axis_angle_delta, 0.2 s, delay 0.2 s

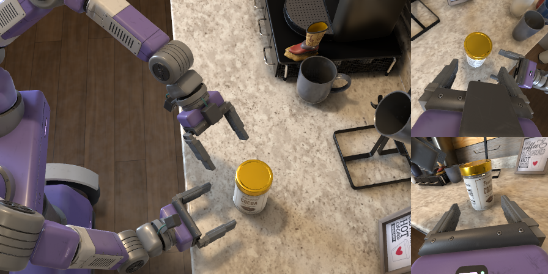R 581 -225 59, 89 43 -14, 44 -90 0, 94. L 606 -135 157, 45 -54 -71, -77 -64 0, 94. Camera 511 -663 1099, 5 51 -86, 100 -9 0

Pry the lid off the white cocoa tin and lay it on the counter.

right position: 6.6 2.7 -1.6; rotation: -0.39 -0.46 -0.80 0.1
left position: 0.0 0.0 0.0
